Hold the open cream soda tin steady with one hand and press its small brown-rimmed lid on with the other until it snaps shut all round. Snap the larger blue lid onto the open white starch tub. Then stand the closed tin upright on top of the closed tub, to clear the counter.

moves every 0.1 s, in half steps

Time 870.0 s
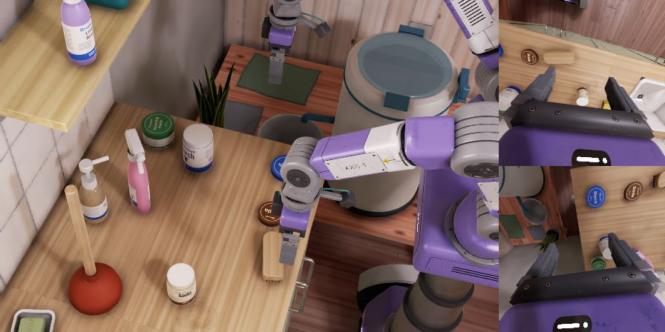C550 R533762547500600500477500403094e605683547 L536774436500600500477500403094e595675415

hold
R501504496500504500500 L496502499502494502500
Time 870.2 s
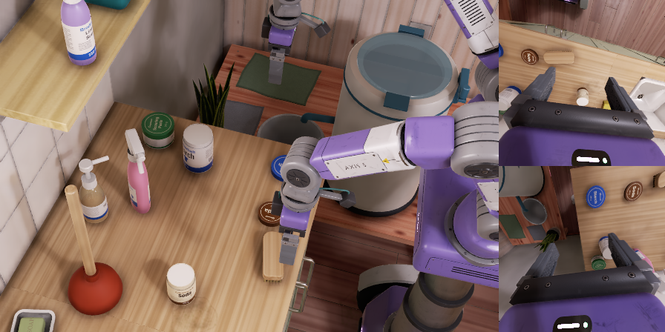C550 R533762547500600500477500403094e605683547 L536774436500600500477500403094e595675415

R500508490498510502500 L490506498505484505500
R500518482493520505500 L480514498512468511500
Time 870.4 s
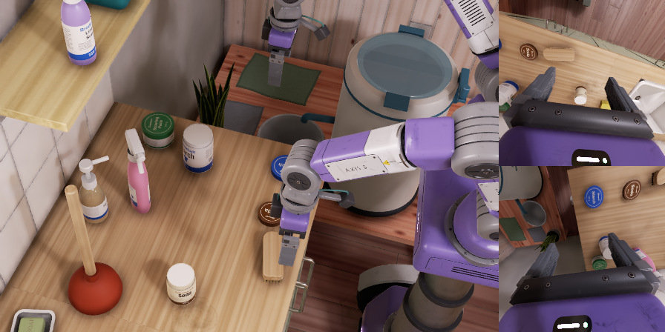C550 R533764546499600499472498404094e605683546 L534775436497600503485502401094e595675414

R500528471491530506500 L470520498519452516500
R502536462487540505500 L464524499525442517500
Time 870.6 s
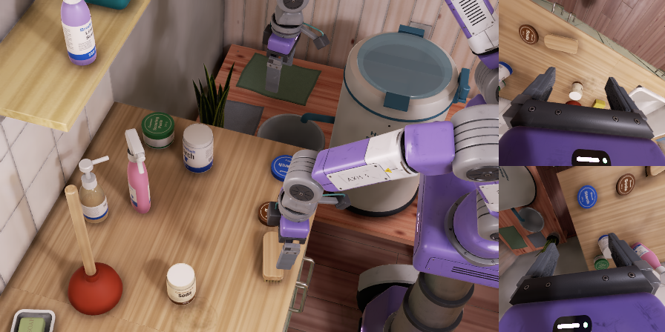C550 R533767542496600495460494408094e606683546 L531777436489599509505510401094e595675414

R501542453484548507500 L458526497529436516500
R500548451482554507500 L456526497534434515500
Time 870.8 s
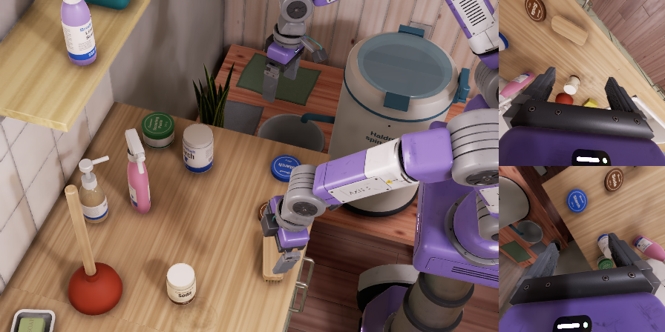C550 R533772537492599490444487418094e606683546 L526780435481597517528522406094e594676412

R500550449478554506500 L456526497538434514500
R500548449477554503500 L456526497541434510500
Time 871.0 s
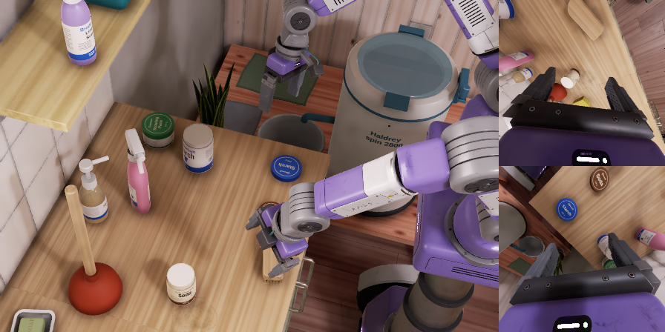C550 R533777532488598484429480433094e605683545 L521783435471592525548537420094e593677410

R500548449477554501500 L458526497543436509500
R500550449475554501500 L458524496546440505500
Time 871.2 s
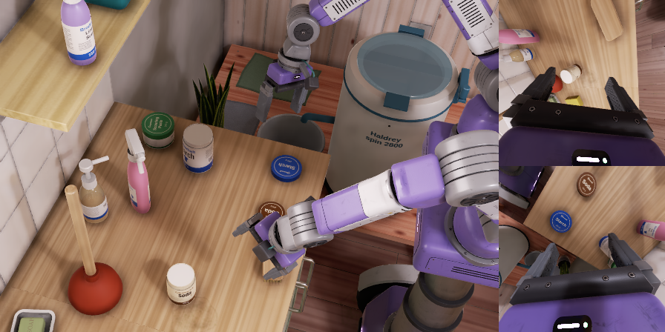C550 R533781528485597480419476446094e604683545 L518785435464588530560546435094e591680406

R501550447476552499500 L456526495550442504500
R500550449474550497500 L456526497553444501500
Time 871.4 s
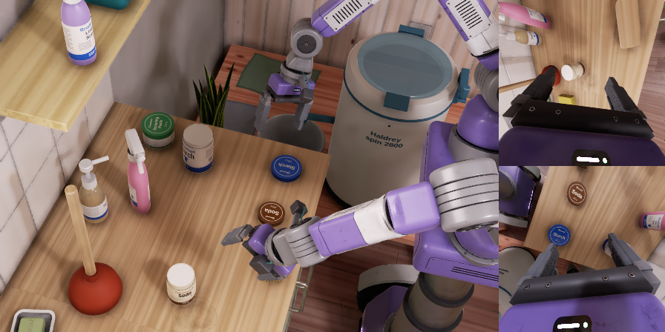C550 R533788520480594473409472470094e603684544 L512789434454580538574559466094e589686398

R501550447472550496500 L456526497555448499500
R500550449471550494500 L455524499558452497500
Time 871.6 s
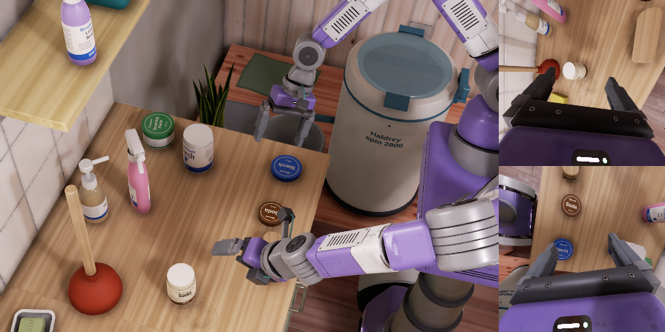C550 R533794515475591467405471491094e600687545 L507792434447572544578562493094e588695388

R500552449471550494500 L456522497562452496500
R500552449469548492500 L456522497564456495500
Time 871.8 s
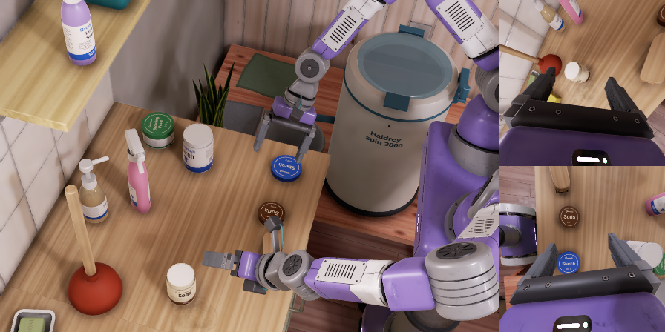C550 R533799509471588462404474512094e598690546 L503794433440563550578558521094e589709377

R501552447467546489500 L456524497565460493500
R498554449467546489500 L455526499567464491500
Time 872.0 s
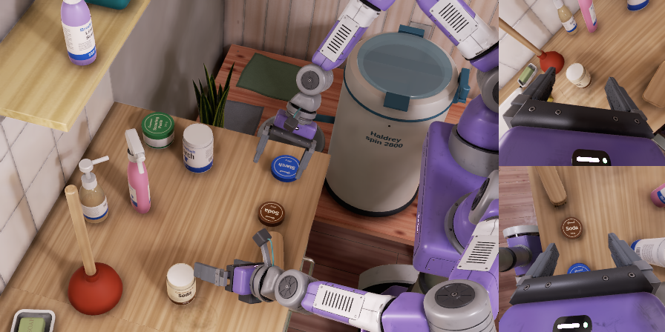C550 R533805503468585457407481531094e594695549 L498797433434552555575548545094e591724369

R498558449467546489500 L455528499569466490500
R497556453469540490500 L458530497568472487500
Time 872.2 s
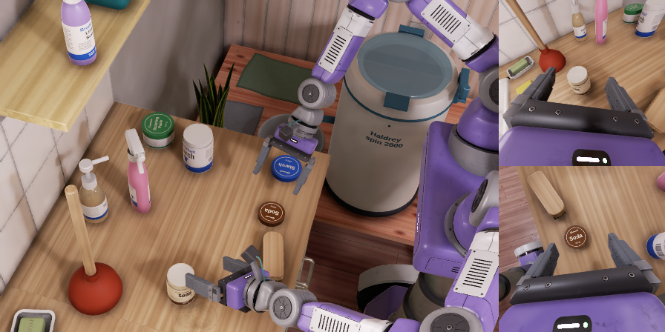C550 R533812498464581453413490549094e591704555 L493800433429540558570530565094e593740365

R498550459473530490500 L459532500566478487500
R495538473481520492500 L465532503553484490500
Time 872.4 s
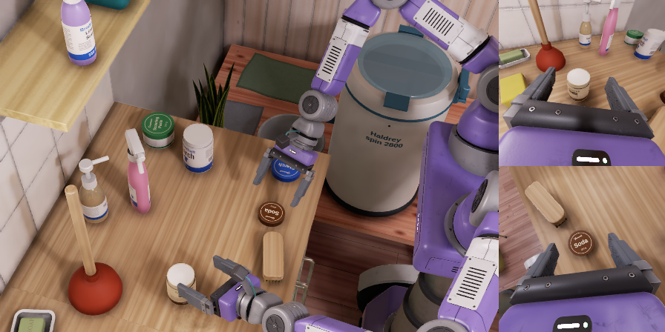C550 R533816495462578451417496556094e589713560 L490803432427532561567514573094e592751366

R497526483491512496500 L474530505534490495500
R498514491496504499500 L485520503517494497500
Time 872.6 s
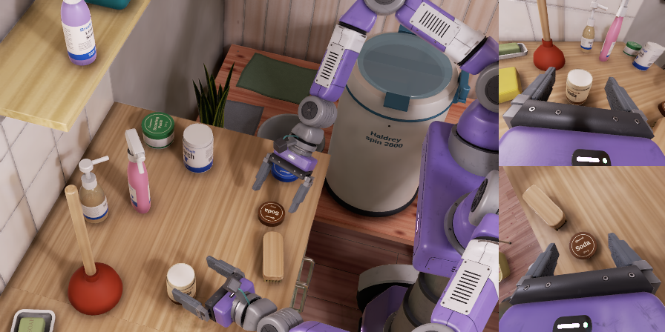C550 R532819492461577449421500561094e588718561 L486807433425525562564501577094e591758368

hold
R500500500
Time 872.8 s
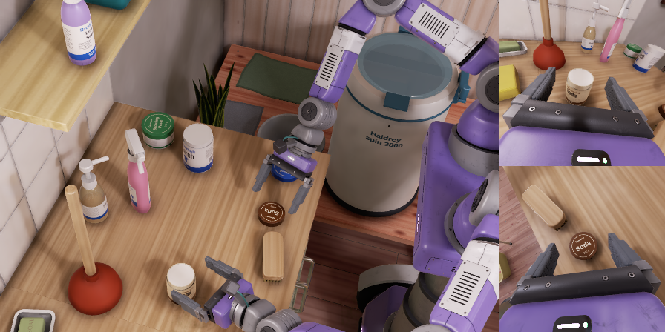C550 R532819492461577449420500561094e588719562 L486807433425524561563500577094e591760368

hold
hold
L500502502
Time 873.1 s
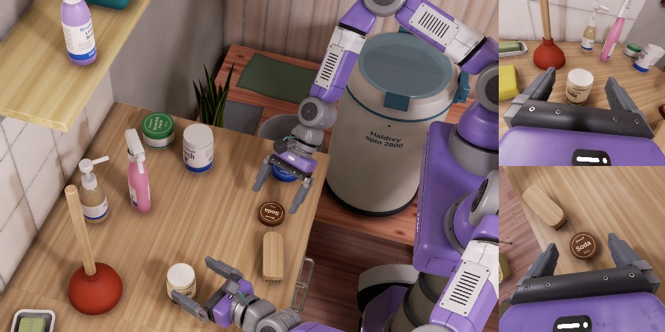C550 R532819492461577449420500560094e588719562 L486807433425524561563500577094e591760368

R497510495 L495510505
R494520491 L490520510
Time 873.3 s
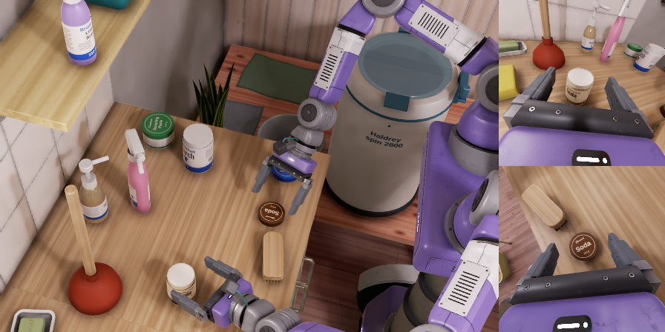C550 R532821492461577449420500560094e587720562 L485808434425524561563500577094e591761369

R492534488 L480538516
R492542490 L473552523
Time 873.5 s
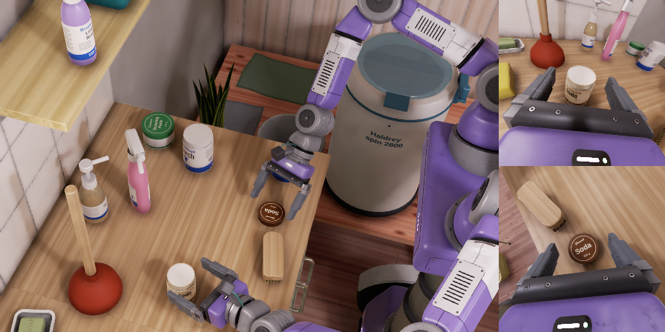C550 R531825490461577449420500560094e586723561 L483813436425524561563500577094e589764371

R495538493 L472556525e472544537
R498526498 L475550523e476540536
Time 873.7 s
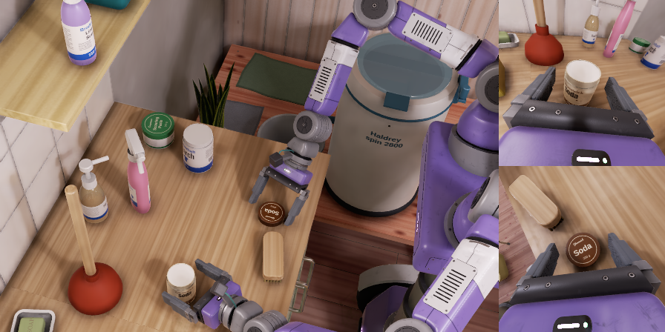C550 R531828490462577449420500560094e585728561 L480819438425524562563500577094e585768375

R500514500 L482538517e480528529
L488524510e486516520
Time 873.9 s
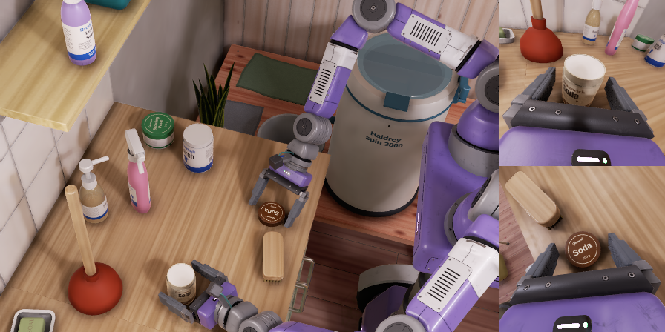C550 R531830490461577449420500560094e584730561 L478823440425524562563500577094e583771378

L495512503
L498504502
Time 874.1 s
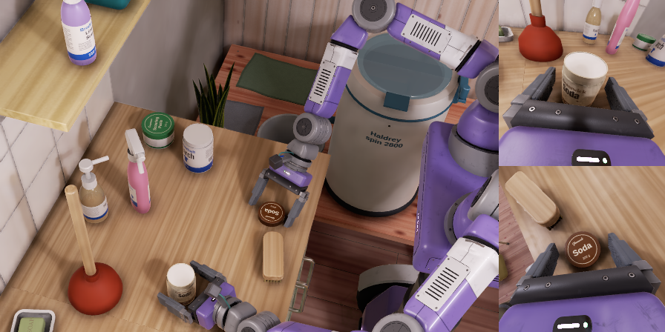C550 R531830490461577449420500560094e584730561 L478824440425524562563500577094e582772380

hold
R500500500500500500460 L500500500500500500460
R500500500500500500460 L500500500500500500460
R500500500500500500460 L500500500500500500460
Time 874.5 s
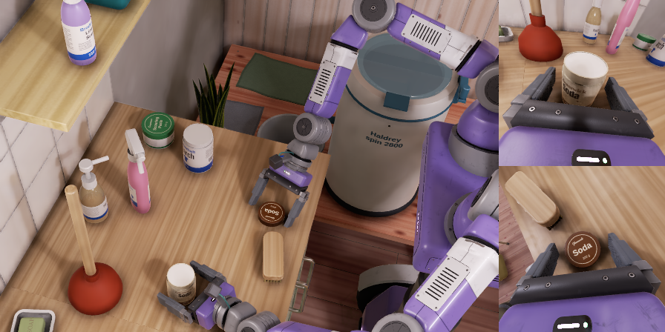C550 R531830490461577449420500560094e584730561 L478824440425524561563500577094e582773380

hold
L500500500500500500460
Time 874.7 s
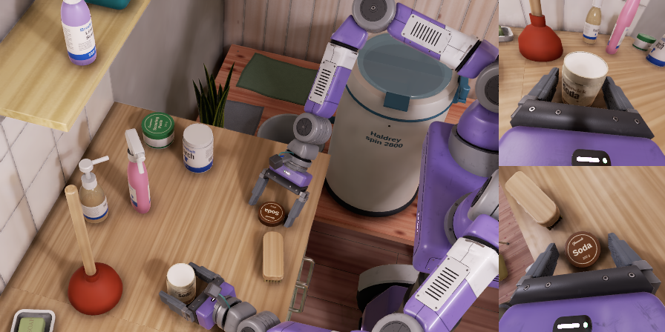C550 R531830490461577449420500560094e584730561 L478824440425524561563500577076e582773380

hold
hold
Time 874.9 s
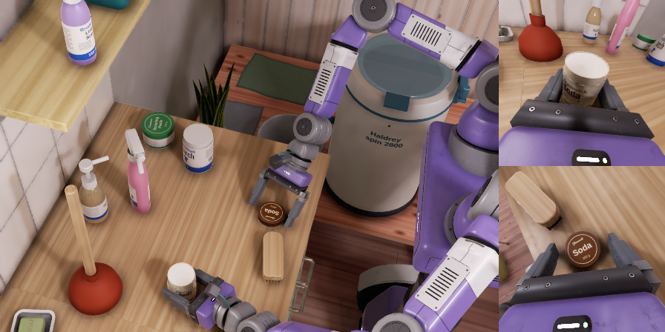C550 R531830490461577449420500560094e584730561 L478824440425524561563500577063e582773380

hold
R500500500500500500474
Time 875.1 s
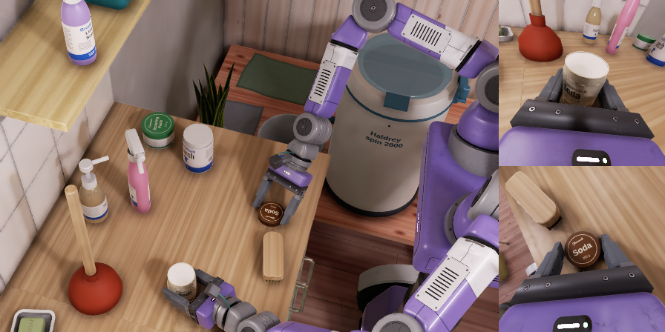C550 R531830490461577449420500560065e584730561 L478824440425524561563500577062e582773380

hold
hold
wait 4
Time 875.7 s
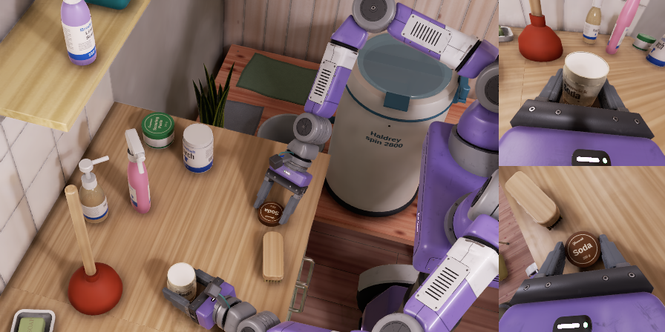C550 R531830490461577449420500560065e584730561 L478824440425524561563500577062e582773380

R500486500 L504488503
R498468498 L510478512500504500500
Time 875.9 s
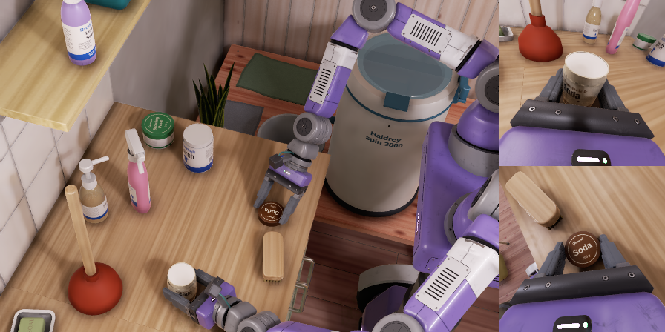C550 R531829490461577449420500560065e585729561 L478823441425524561563500577062e582772379

R493442493500502500500 L525472536500508500500
R489424485500504500500 L539480557500512500500
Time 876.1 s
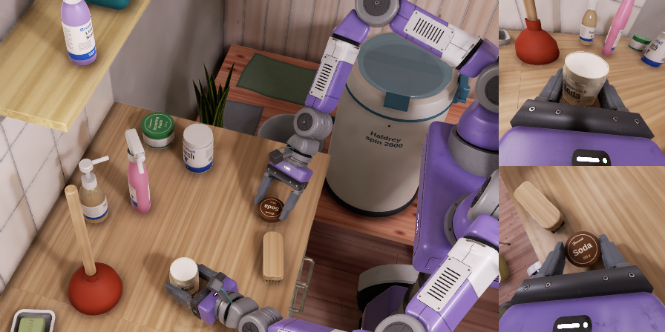C550 R530823489461577449421500561065e585723559 L480820444427525563565500576062e583771378

R473416472500508500500 L541498561502512500500
R456422454500512500500 L536516552502510500500
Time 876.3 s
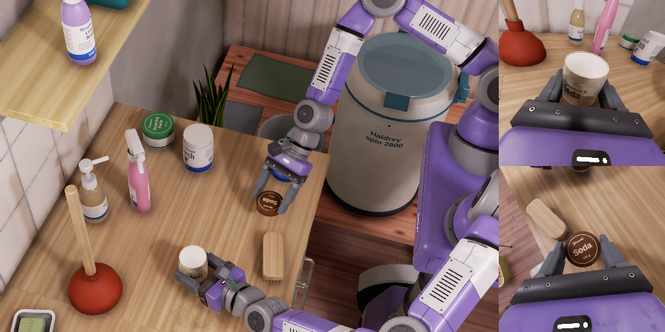C550 R528814487460577450422500563065e586715555 L485820451430524567569500573062e584772378

R439438439500516500500 L524522533500508500500
R431456429500520500500 L509518514
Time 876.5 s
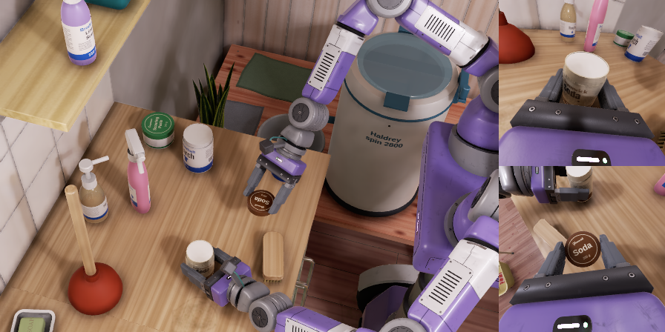C550 R521807480457577452426500567065e584708544 L488822455431524569571500571062e584774379

R426476424500520500500 L501510504
R425490426502518500500 L502504500
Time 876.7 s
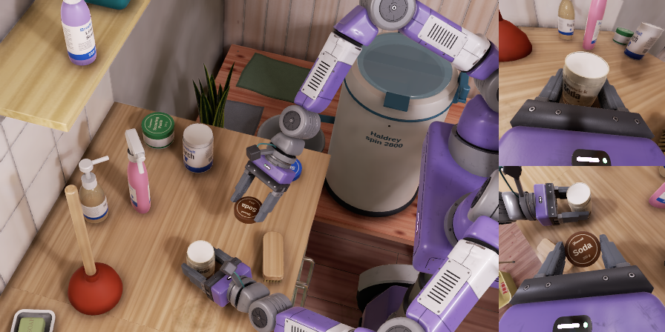C550 R515804474454577455430501572065e582706531 L488824455432525569571500570062e584775379

R432500435502514502500
R444508446500510502500
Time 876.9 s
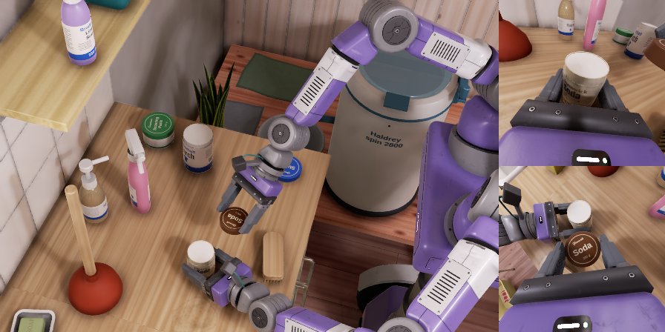C550 R506804465451577458435500576065e581707517 L488824455432524569571500570062e584775379

R460512465500506500500
R475510481 L500500502
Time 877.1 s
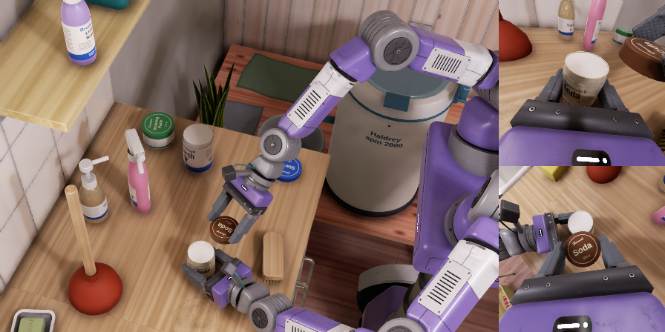C550 R501805460450577460437500578065e580709508 L488824455432524569571500570062e584775379

R489506492
hold
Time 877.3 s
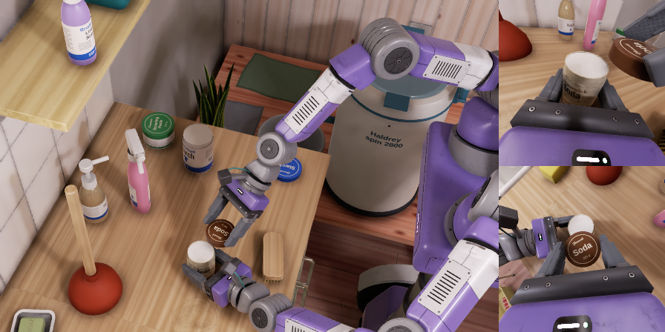C550 R500805459450577460437500578065e580711506 L488824455432524569571500570062e584775379

L500500500
hold
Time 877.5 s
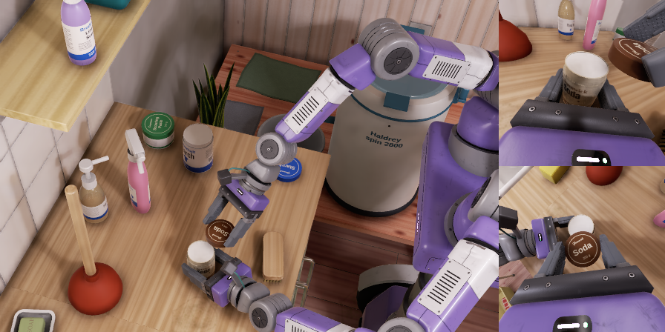C550 R500805459450577460437500578065e580711506 L488824455432524569571500570062e584775379

R500500500
hold
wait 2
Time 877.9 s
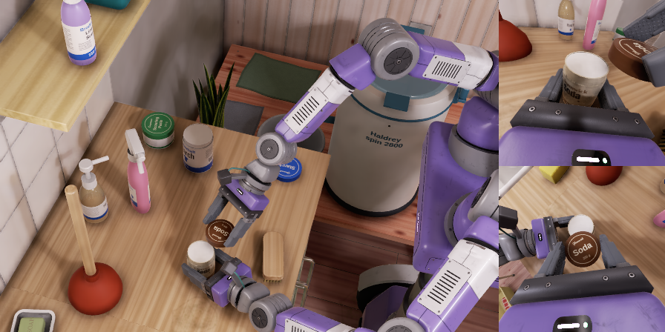C550 R500805459450577460437500578065e580711506 L488824455432524569571500570062e584775379

R489500492
R479502483
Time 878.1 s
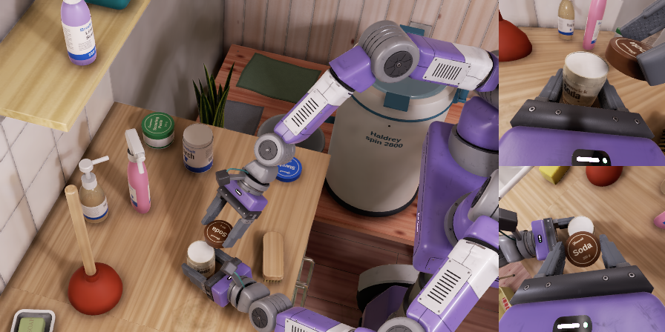C550 R498806458450577460437500578065e580711505 L488824455432524569571500570062e584775379

R467502473
R460504467
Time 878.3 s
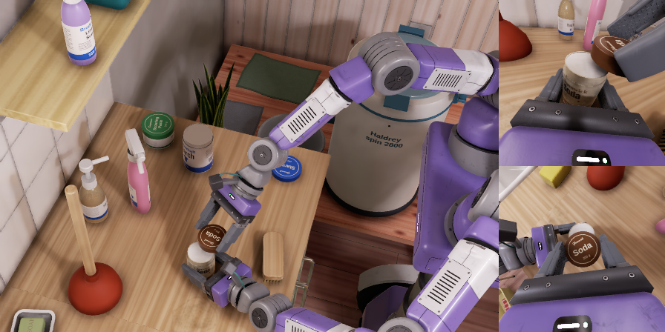C550 R494806455450577460437500578065e580714499 L488824455432524569571500570062e584775379

R463506470
R474508478
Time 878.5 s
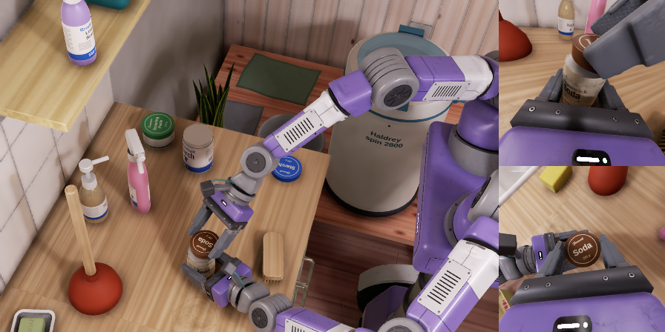C550 R491807452450577460437500578065e580719494 L488824455432524569571500570062e584775379

R484510489
R491514494
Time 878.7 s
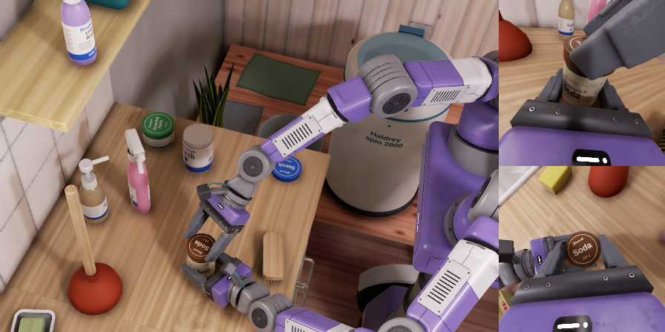C550 R490808451450577460437500578065e580722492 L488824455432524569571500570062e584775379

R496516497
R500518500
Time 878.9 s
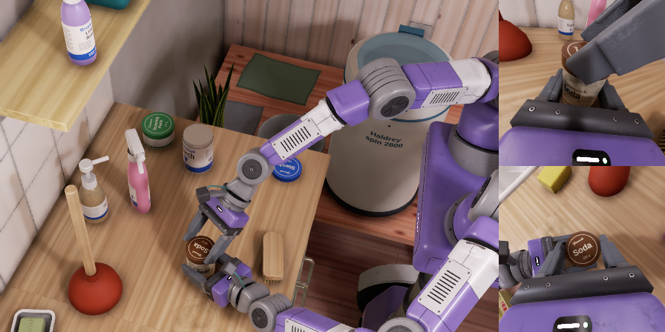C550 R489810451450577460437500578065e579724492 L488824455432524569571500570062e584775379

hold
hold
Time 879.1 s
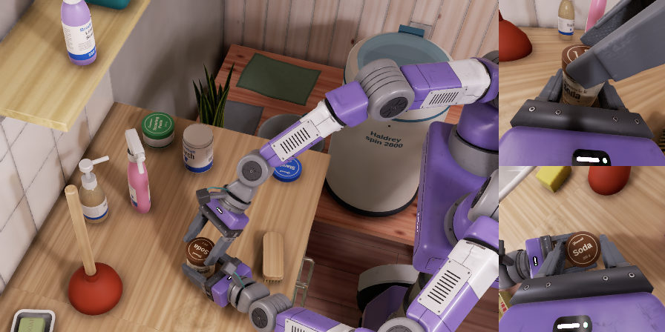C550 R489811451450577460437500578065e579725492 L488824455432524569571500570062e584775379

R500500500
hold
R500502500
R500508500
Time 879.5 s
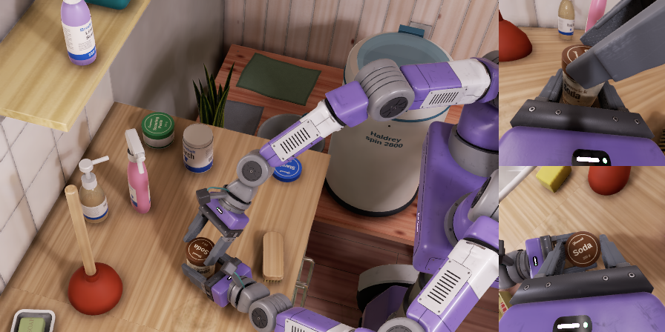C550 R489811451450577460437500578065e579725492 L488824455432524569571500570062e584775379

R500516500
R500524500
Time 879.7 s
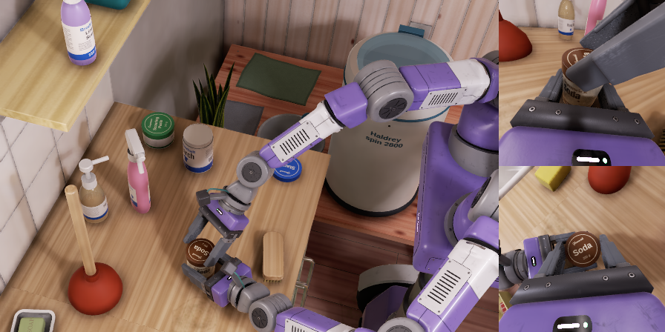C550 R489812451450577460437500578065e579726492 L488824455432524569571500570062e584775379

R500530500
R500542500
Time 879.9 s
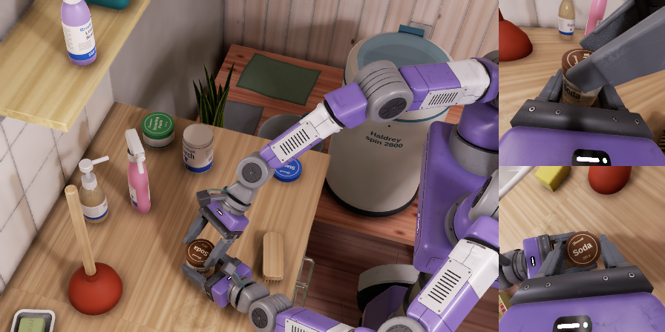C550 R489812451450576459437500578065e578727493 L488824455432525569571500570062e584775379

R502552502
R502554502
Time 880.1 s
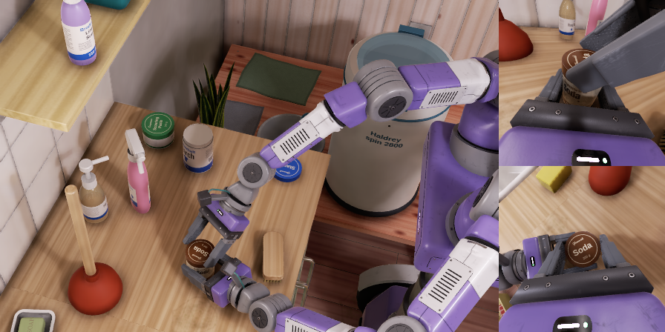C550 R489812451449575459437500578065e578727494 L488824455432525569571500571062e584775380

hold
hold
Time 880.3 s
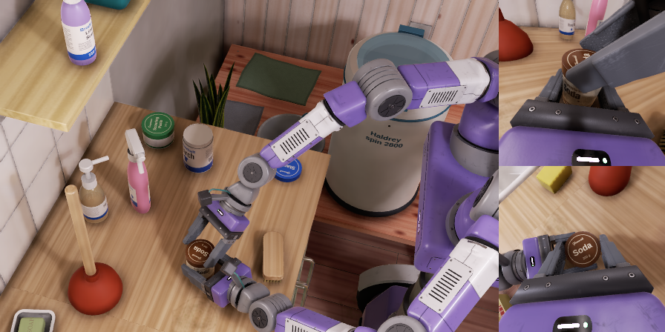C550 R489813451448575458437500578065e578727494 L488824455432525569571500571062e584775380

R502538502
R502524502
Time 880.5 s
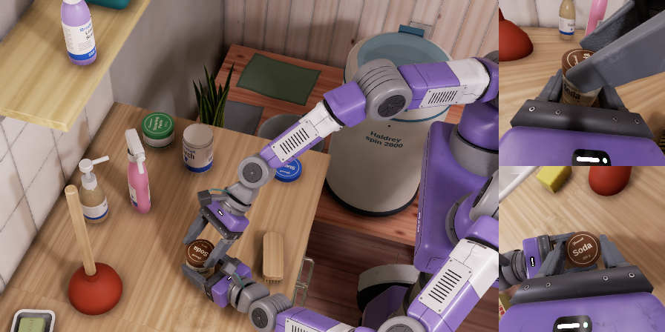C550 R489813451449575459437500578065e578727494 L488824455432525569571500571062e584775380

R502512502
R502502502503500496514
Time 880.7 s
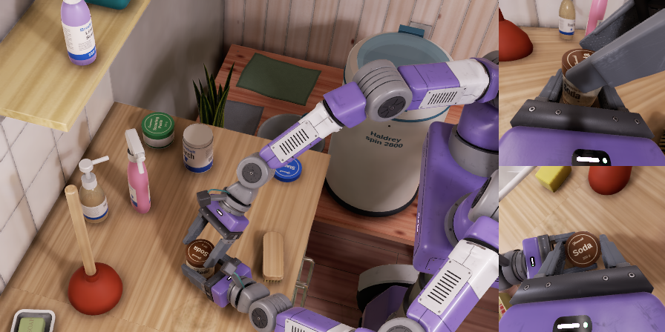C550 R489813451449576459437500578065e578727493 L488824455432525569571500571062e584775379

R502500502
hold
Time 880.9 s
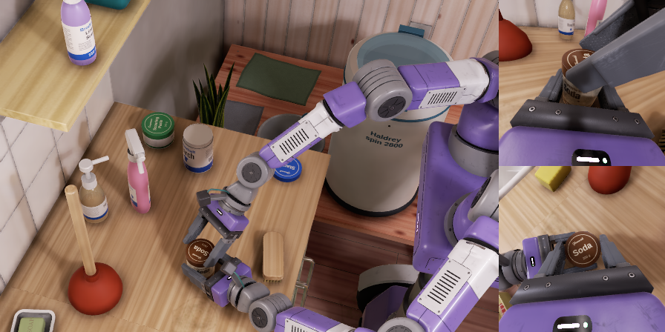C550 R489813451450576459437500578065e578726493 L488824455432525569571500570062e584775379

hold
hold
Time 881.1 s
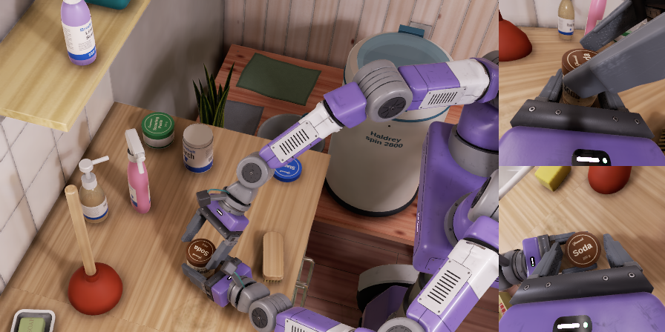C550 R489813451450576459437500578078e579726493 L488824455432525569571500570062e584775379

hold
R502498502
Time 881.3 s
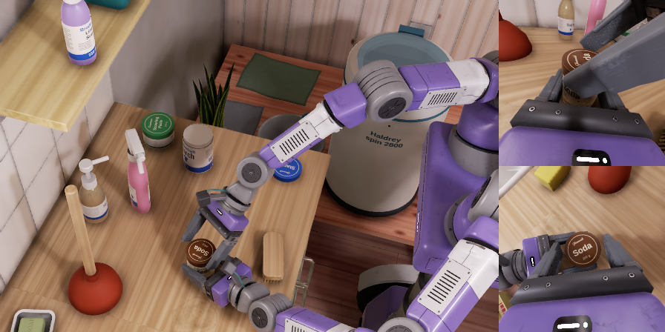C550 R489813451450577460437500578079e579727493 L488824455432525569571500570062e584775379

R509490508500502500500
R516482520500504500515
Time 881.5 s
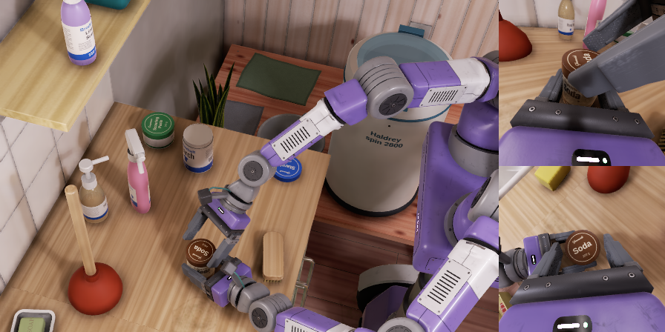C550 R490811452449576460438500578086e579725493 L488824455432525569571500570062e584775379

R530480541500510500500
R546484563500516500500
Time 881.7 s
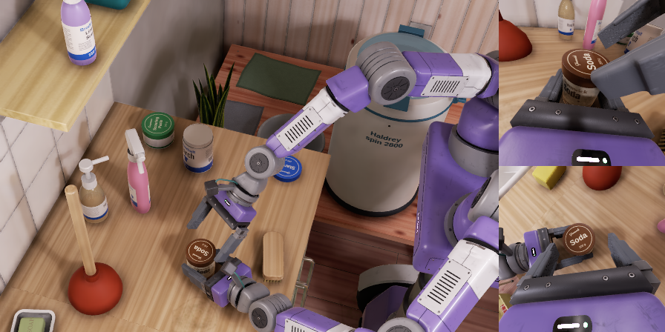C550 R494809457447576462442500581094e579719497 L488824455432524569571500570062e584775379

R558490577500520500500
R560494584500522498500e500460631
